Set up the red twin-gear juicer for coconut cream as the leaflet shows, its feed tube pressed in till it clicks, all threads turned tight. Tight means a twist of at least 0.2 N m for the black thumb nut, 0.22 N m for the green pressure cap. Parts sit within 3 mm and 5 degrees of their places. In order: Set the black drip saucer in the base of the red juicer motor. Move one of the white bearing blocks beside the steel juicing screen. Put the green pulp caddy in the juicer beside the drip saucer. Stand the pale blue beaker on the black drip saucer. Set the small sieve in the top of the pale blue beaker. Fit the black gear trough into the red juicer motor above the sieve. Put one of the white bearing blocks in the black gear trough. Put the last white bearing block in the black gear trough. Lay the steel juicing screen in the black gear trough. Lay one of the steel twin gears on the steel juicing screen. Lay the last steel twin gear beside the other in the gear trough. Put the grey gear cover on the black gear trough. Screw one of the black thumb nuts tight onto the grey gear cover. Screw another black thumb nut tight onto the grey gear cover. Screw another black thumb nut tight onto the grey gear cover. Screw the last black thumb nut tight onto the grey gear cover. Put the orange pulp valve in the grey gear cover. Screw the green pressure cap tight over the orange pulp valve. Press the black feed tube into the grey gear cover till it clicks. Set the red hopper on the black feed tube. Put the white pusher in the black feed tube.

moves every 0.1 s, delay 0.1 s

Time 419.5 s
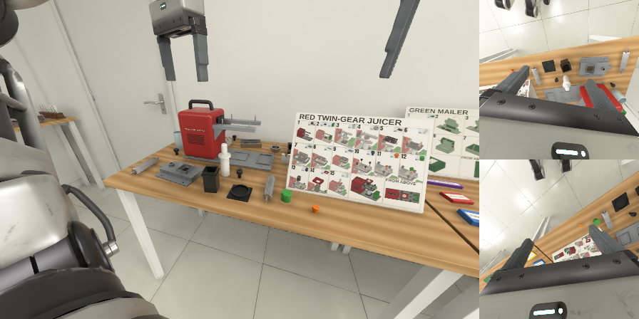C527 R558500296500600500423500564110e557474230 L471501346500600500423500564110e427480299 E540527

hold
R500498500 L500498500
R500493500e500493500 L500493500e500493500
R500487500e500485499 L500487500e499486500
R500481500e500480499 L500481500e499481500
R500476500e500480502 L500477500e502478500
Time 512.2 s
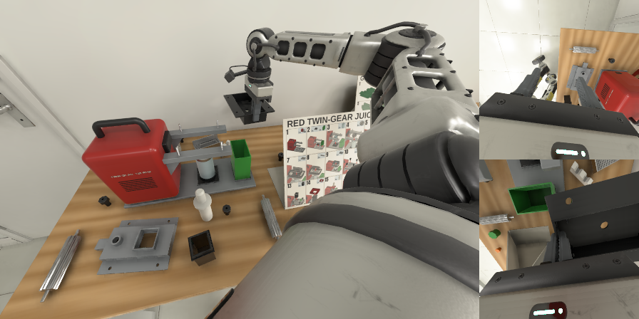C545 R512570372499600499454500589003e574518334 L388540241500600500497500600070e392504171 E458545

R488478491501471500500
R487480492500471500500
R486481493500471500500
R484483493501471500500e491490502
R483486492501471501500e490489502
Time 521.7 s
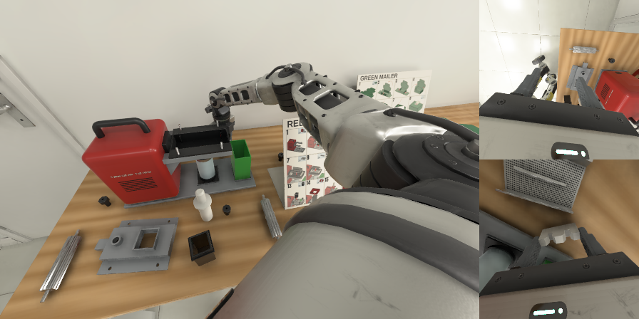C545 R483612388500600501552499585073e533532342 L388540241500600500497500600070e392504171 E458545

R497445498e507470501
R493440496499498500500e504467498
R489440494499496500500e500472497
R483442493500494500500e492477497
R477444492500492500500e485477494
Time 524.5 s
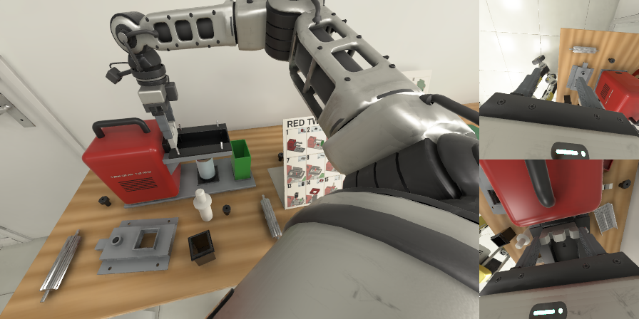C545 R450565346499600500479500598073e522507336 L388540241500600500497500600070e392504171 E458545

R500504500
R500508500
R500512500
R500514500
R501515500
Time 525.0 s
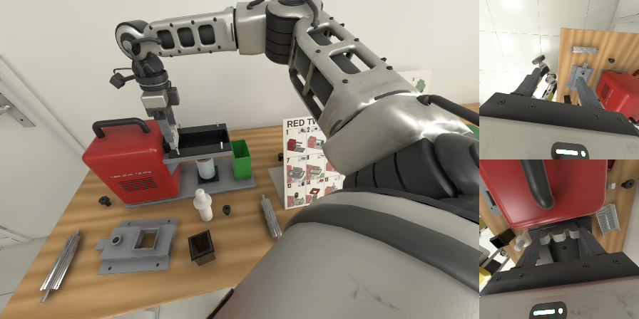C545 R450570346499600500479500598073e522509337 L388540241500600500497500600070e392504171 E458545

R501515500
R500511500
R500506500
R500502500
hold
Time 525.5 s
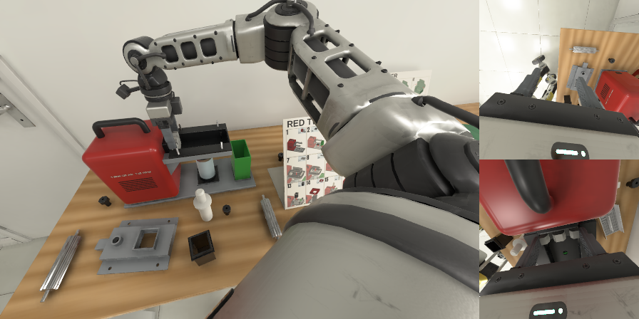C545 R450575346499600500479500598073e522511338 L388540241500600500497500600070e392504171 E458545

R500501500500500500500
hold
R500502500500500500511
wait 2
R500499500
R500497500
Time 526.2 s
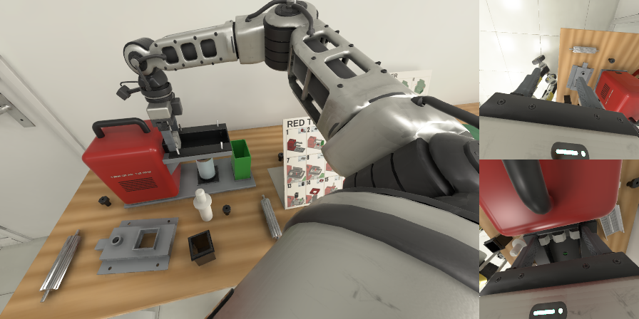C545 R450575346499600500479500598084e522511338 L388540241500600500497500600070e392504171 E458545

R501487499500497500500
R503474497500492500500
R508463492500481500500
R514458488500471500500
R518457484500465500500e519481497
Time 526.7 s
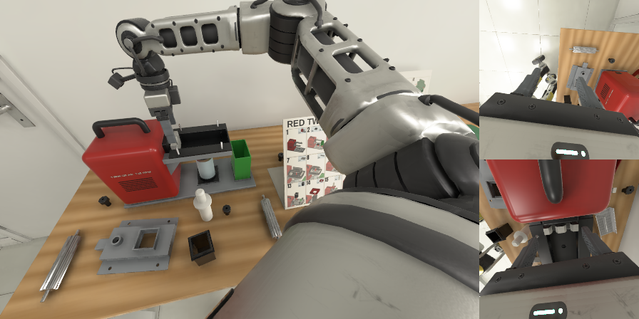C545 R454561343499600500454500589084e527506337 L388540241500600500497500600070e392504171 E458545

R519459483500464500510
R517467486500470500500
R512478490499477500500
R506489495499487499500
R502497498
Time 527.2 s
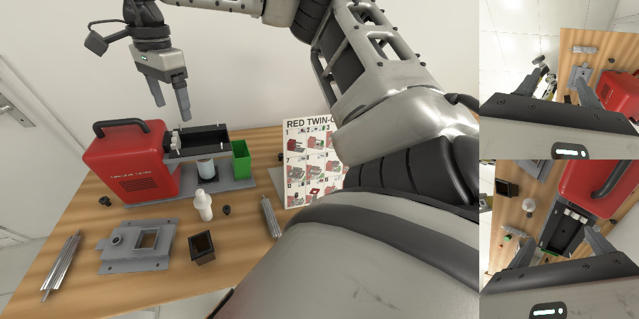C545 R461546337498600499418499558094e533500336 L388540241500600500497500600070e392504171 E458545

hold
hold
B499500500
B492500505
B479500514
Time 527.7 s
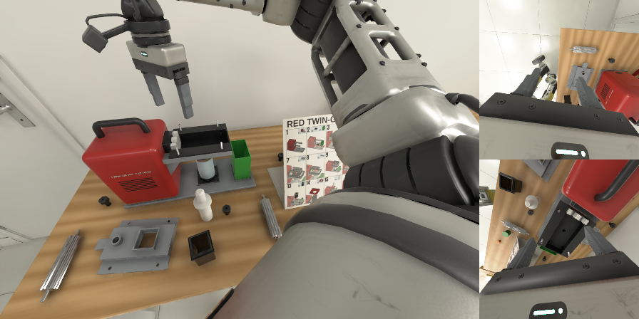C545 R462546336500600499418500557094e534500336 L388540241500600500497500600070e391504172 E458545

B465499524
R501498497 B452499532
L501499498 B444498537
R500499499 B440498539
B441498539
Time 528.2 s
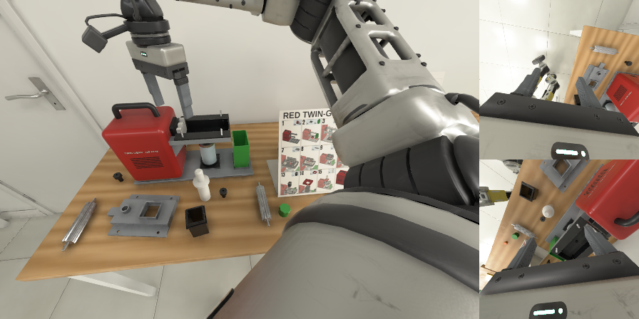C545 R461546337500600499418500557094e533500336 L388540241500600500497500600070e392504171 E458545

B446498536
B454498531
B466499523
B480500514
R499501502500500500500 L499501502 B497500508
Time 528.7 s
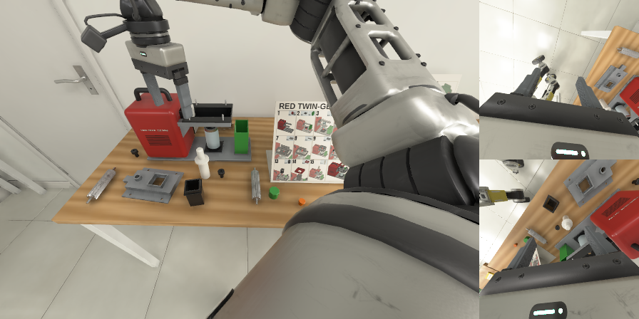C545 R461545337499600499418500557094e533500337 L388540241500600501497499600070e392504172 E458545

B514500516
B530501533
B542502549
R497501500 B548502557
L499501499 B547502556
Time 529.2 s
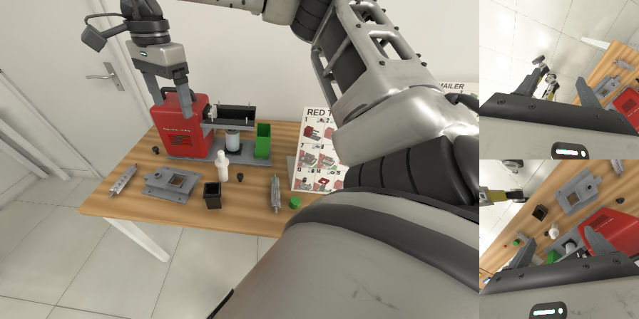C545 R461546336499600499418500557094e538500333 L388540241500600500497500600070e393504171 E458545

L500500499 B539502547
B525501530
L501499499 B511501509
R504499499 L503498500 B512500487
B525499467
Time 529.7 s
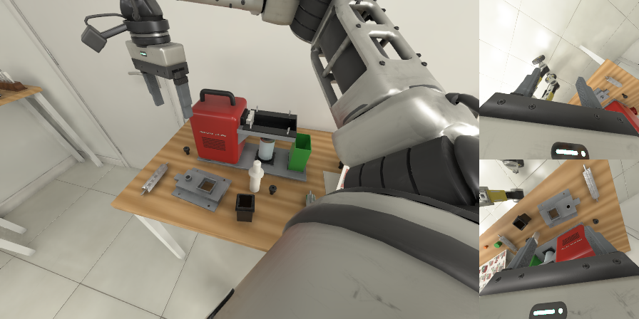C545 R461545337499600500418499557094e532500337 L388540241500600501497499600070e393504170 E458545

L499501504 B540498452
R498503504 B547498446
L500501502 B545498451
B533499464
L501499498 B515500483
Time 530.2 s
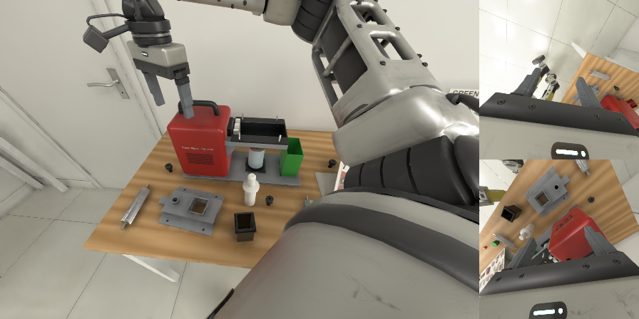C545 R462546336499600499418500557094e534500335 L389540241500600500497500600070e392503171 E458545

R500498497 L500499496
hold
hold
hold
hold
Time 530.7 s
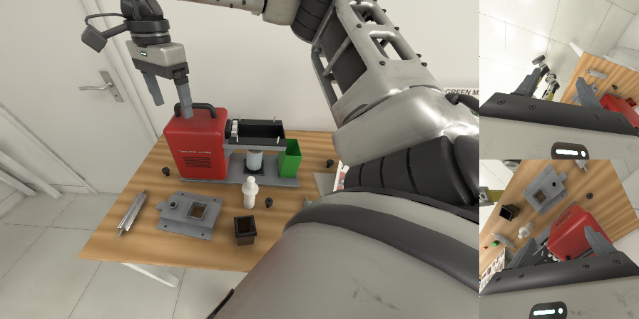C545 R461546336499600499418500557094e533500336 L388540241500600500497500600070e392504171 E458545

R500500500
hold
hold
hold
E501500
E516500
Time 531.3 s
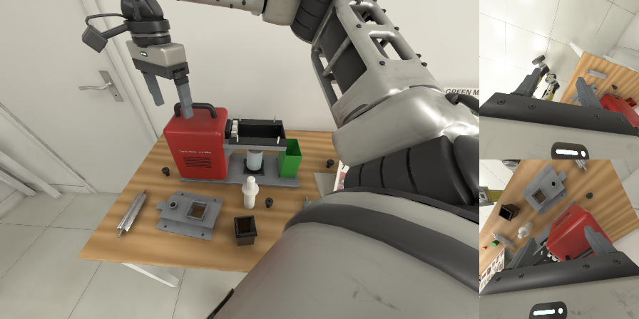C545 R461546337499600499418500557094e533500336 L388540241500600500497500600070e392504171 E458545

E542500
E567500
E576500
E560500
hold
